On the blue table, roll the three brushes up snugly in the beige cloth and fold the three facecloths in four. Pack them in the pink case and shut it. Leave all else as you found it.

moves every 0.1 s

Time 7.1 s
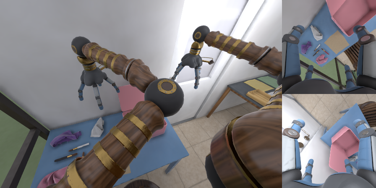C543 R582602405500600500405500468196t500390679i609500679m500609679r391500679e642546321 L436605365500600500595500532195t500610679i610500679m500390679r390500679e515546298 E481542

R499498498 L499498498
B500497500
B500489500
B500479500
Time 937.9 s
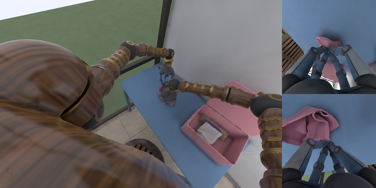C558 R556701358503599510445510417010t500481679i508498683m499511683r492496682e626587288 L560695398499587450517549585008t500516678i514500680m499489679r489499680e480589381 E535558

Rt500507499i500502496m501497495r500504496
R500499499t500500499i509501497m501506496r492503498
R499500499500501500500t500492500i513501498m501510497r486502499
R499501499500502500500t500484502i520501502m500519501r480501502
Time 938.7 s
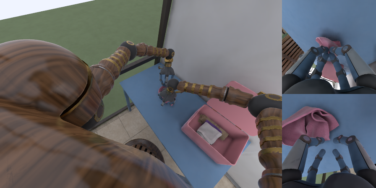C558 R556703358503600509442509419046t500467679i532500679m500532679r468500679e624588289 L560695398499587450517549585008t500516678i514500680m499489679r489499680e480589381 E535558

R498501499500502500500
R499501499500502500500
R499501499500502500500
R499501499500502499500
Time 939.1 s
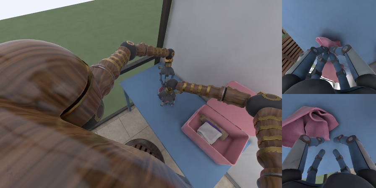C558 R555704358504600508440509421048t500466679i534500679m500534679r466500679e623589289 L560695398499587450517549585008t500516678i514500680m499489679r489499680e480589381 E535558

R499501499500502499500
R499501499500502500500
R499501499499502500500
R499500499499502500500
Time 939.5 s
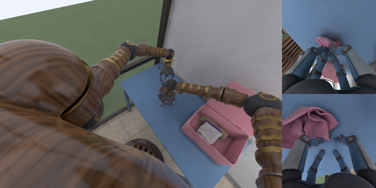C558 R554705358505600507437509423048t500466679i534500679m500534679r466500679e622590290 L560695398499587450517549585008t500516678i514500680m499489679r489499680e480589381 E535558

R499500499500502500500
R499500499
R499500498
hold
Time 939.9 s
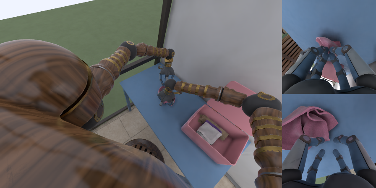C558 R554706358505600507436509424048t500466679i534500679m500534679r466500679e621591290 L560695398499587450517549585008t500516678i514500680m499489679r489499680e480589381 E535558

hold
R500498499
hold
R501499499500499499500
R502504500501494499500
R503508500502489499500
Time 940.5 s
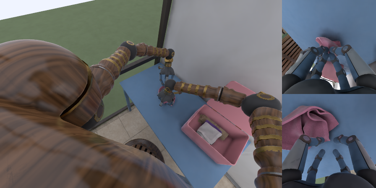C558 R554707359506600508439509421048t500466679i534500679m500534679r466500679e621591290 L560695398499587450517549585008t500516678i514500680m499489679r489499680e480589381 E535558

R505510500503487498500
R505510501503487498500
R503508501502489499500
R502507500502493500500
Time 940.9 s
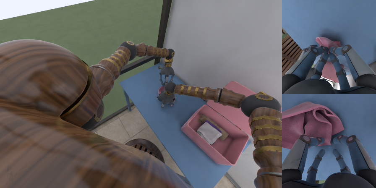C558 R556712360506599512453513413048t500466679i534500679m500534679r466500679e621591290 L560695398499587450517549585008t500516678i514500680m499489679r489499680e480589381 E535558

R501506499501496500500
R500504498
R500503498
R500503499
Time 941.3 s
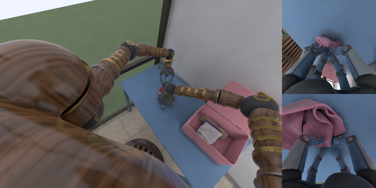C558 R556715360506599513458514410048t500466679i534500679m500534679r466500679e620593290 L560695398499587450517549585008t500516678i514500680m499489679r489499680e480589381 E535558

R500502499
hold
hold
R502500501502501499500t500504500i496500500m500498501r503500500
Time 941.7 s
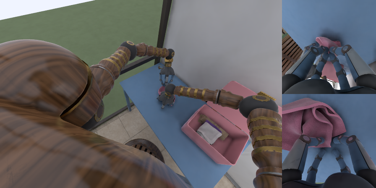C558 R556715360506599513458514410047t500466679i534500679m500533678r466500679e620593290 L560695398499587450517549585008t500516678i514500680m499489679r489499680e480589381 E535558

R503499502503501499500t500506500i494500500m500497501r505500500
R503500503503500498500t500505500m500497501
R503500503504500498500t500506500i494500500m500496501r505500500
R502500503505500498500t500505500i494500500m500497501r505500500
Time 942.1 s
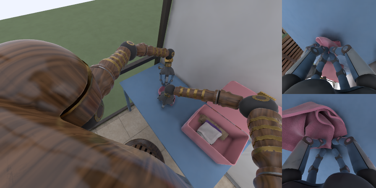C558 R557715362508598518458520411033t500474679i527500679m500527678r472500679e620593290 L560695398499587450517549585008t500516678i514500680m499489679r489499680e480589381 E535558

R503500502505500498500t500505500i494500500m500497501r505500500
R503500502505500497500t500505500i494500499m500497501r505500500
R503500502505500497500t500505500i494500499m500497501r505500500
R502500502505500498500t500505500i494500500m500497501r505500500
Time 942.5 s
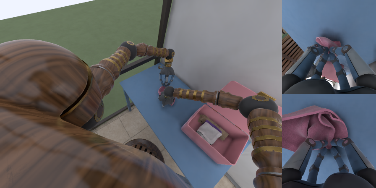C558 R558716363512596524459527413020t500481679i520500679m500520678r478500679e620593290 L560695398499587450517549585008t500516678i514500680m499489679r489499680e480589381 E535558

R501499501505500498500t500505500i495500500m500497501r506500500
Rt500505500i494500500m500497501r506500500
Rt500505500i494500500m500497501r506500500
Rt500506499i493500499m500496500r507500499
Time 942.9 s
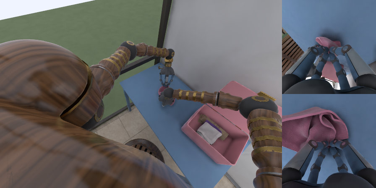C558 R558715364513595528460531414012t500485680i516501680m500517679r483500680e620594290 L560695398499587450517549585008t500516678i514500680m499489679r489499680e480589381 E535558

Rt500507499i492499499m500495500r507500499
Rt500507499i496499498m499495500r507500499
Rt500502499m499494500r503500499
Rm499493499
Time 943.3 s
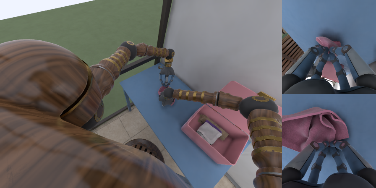C558 R558715364513595528460531414008t500486681i515502681m501514680r485499681e620594290 L560695398499587450517549585008t500516678i514500680m499489679r489499680e480589381 E535558

Rt500508496i490498496m499494497r509500496
Rt500513494i484498492m499490493r514501492
Rt500516492i479498489m499485490r519501489
R501500499m498485490r519501489
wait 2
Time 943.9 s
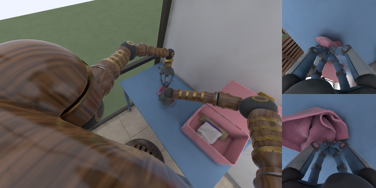C558 R558715364513595528460531414004t500488681i513502681m502512679r488499680e620594290 L560695398499587450517549585008t500516678i514500680m499489679r489499680e480589381 E535558

R501496498
R501493498499501501500
R501491498498501501500
R501490498497500501500r515501491
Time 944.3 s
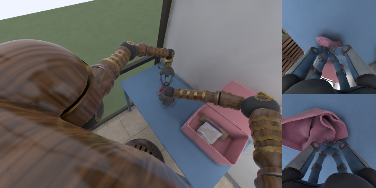C558 R558713363512596526459529413003t500489680i513503681m502511678r490499679e621593289 L560695398499587450517549585008t500516678i514500680m499489679r489499680e480589380 E535558

R500489498
R499489497498500501500
R500489497498500501500
R501490498498500501500
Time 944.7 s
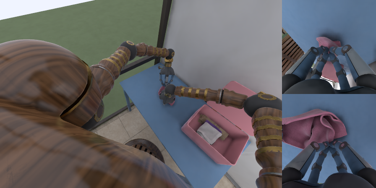C558 R558709363511597523459525412003t500489680i513503681m502511678r490499679e622590290 L560695398499587450517549585008t500516678i514500680m499489679r489499680e480589381 E535558

hold
hold
hold
hold
R499489494499497500500e502492501 L494491498502501499500t500491496i482500490m501515491r516501491
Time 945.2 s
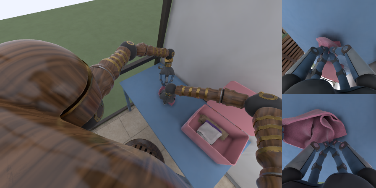C558 R558708363510597522459525412003t500489680i513503681m501511678r490499679e622589290 L560695398499587450517549585008t500516678i514500680m499489679r489499680e480589381 E535558

R499481490498493501500 L488485497505502498500t500491495m501516490r517501490
R498478489497492501500 L486482498506503497500i481501489
R498479489497492501500 L487482497505503497500
R498479489497492501500 L487482497505502497500
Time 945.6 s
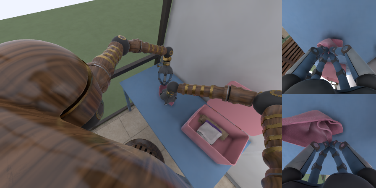C558 R557700359507598520469521407003t500489680i513503681m501511678r490499679e626582289 L555689398501590457522542588007t500516678i513499680m499489679r489499680e468582384 E535558

R499479490497492501500 L487483497505502497500e482487505
R499479491498493501500 L487482498505503498500
R498478492498493501500 L487482498505504498500
R497478493498492500500 L488482497504504498500
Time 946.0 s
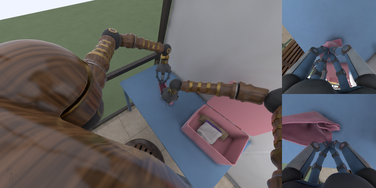C558 R556691355503598517479517404002t500489680i513503681m501511678r490499679e629575288 L549682398503594465528533590007t500516678i513499680m499489679r489499680e457574386 E535558

R497477494499492500500 L488481497504505498500
R497477494499493501500m499487492 L488481497504505498500
R498479494499493501500 L489482497504504498500e490487501
R499487495 L493488498e495493500
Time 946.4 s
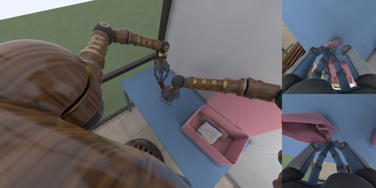C558 R555682353501599516491516402002t500489680i513503681m500510677r490499679e632568287 L544675397504596471535526590007t500516678i513499680m499489679r489500680e449567387 E535558

L498495499500501500500
hold
hold
L500497498
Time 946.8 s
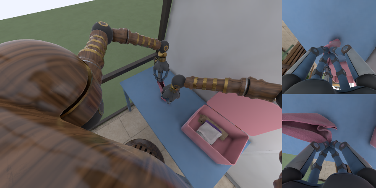C559 R555682353501599516492516402002t500489680i513503681m500510677r490499679e632568287 L543675397503596471536526590007t500516678i513499680m499489679r489500680e448568386 E535558

hold
L500497498501500500500
hold
hold
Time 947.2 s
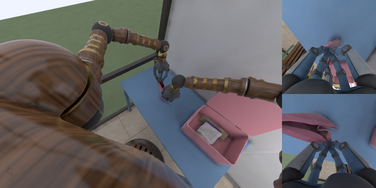C558 R555682353501599516492516402002t500489680i513503681m500510677r490499679e632568287 L543674397503596471536526590007t500516678i513499680m499489679r489500680e448567387 E535558

hold
R499489497500496501500 L495491498502502499500
R498480495499493501500 L489484497504504498500
R497476493499492501500 L487480497505505498500
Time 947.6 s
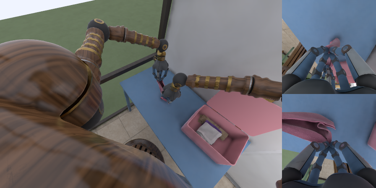C559 R554678352499599515497515401002t500489680i513504681m500510677r490499679e633565286 L541671397504596474539523589007t500516678i513499680m499489679r489500680e444564386 E535558

R496477493499492501500 L487480497505505498500e488486499
R498478495499493501500 L488481497504505498500
R499478495499493501500 L488482496504505499500
R499477496500493500500i481496489 L489482495504505499500
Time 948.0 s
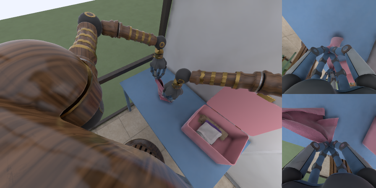C558 R553669350496599514508514401002t500489680i513504680m500510677r490499679e635559284 L535664397505598480546515587007t500516678i513499680m499490679r489500680e437557385 E535558

R499477496500493500500 L489481494503505499500
R498477496500493501500 L488480492503505499500e490487497
R499477497500494501500 L488480492503506499500
R500477496499494500500 L489480492503506499500
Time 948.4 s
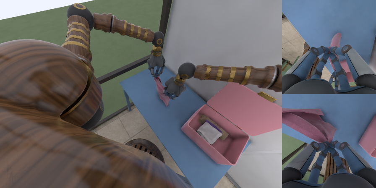C558 R553659349494599513518514403002t500489680i513504680m500510677r490499679e637552282 L530655394505599485554509584007t500516678i513499680m499490679r489500680e430549384 E535558

R499476496499493500500 L489481493503505500500
R499477496500493500500 L488482493503505500500
R499477497500494500500 L488481493503506499500e488488495
R499477497500494501500 L488480492503506499500e490488495
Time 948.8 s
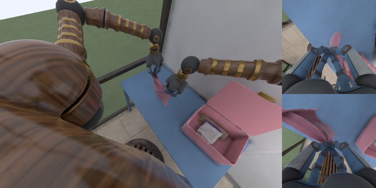C558 R552648348493599512529514405002t500489680i512504680m500510677r490499679e637547281 L524647392506599491561504579007t500516678i512499680m499490679r489500680e423543381 E535558

R499478497500494501500 L489482492502505499500t500490495e490490495
R500486497 L494489495501503500500e496497498
L499495498
L501498499
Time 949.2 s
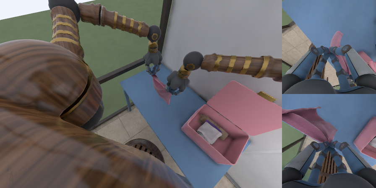C558 R552643348492599512533514407002t500489680i512504680m499510677r490499679e638544280 L522643391506600492564503576007t500516678i512499680m499490679r489500680e420539379 E535558

hold
hold
hold
hold
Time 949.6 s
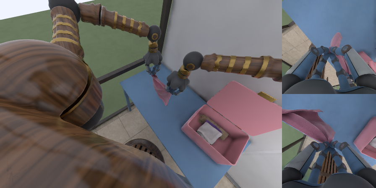C558 R552643348492599512533514406002t500489680i512504680m499510677r490499679e638544279 L522643390506599492564503576007t500516678i512499680m499490679r489500680e420539379 E535558

hold
hold
R500498498
hold
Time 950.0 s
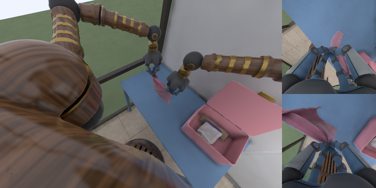C558 R552643347492599512533514406002t500489680i512504680m499510677r490499679e638544279 L522643391506599492564503577007t500516678i512499680m499490679r489500680e420539379 E535558

hold
hold
hold
hold
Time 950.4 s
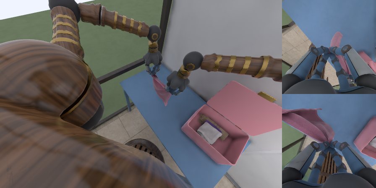C558 R552643347492599512533514406002t500489680i512504680m499510677r490499679e638543280 L522643391506599492564503577007t500516678i512499680m499490679r489500680e420539379 E535558

hold
hold
hold
hold
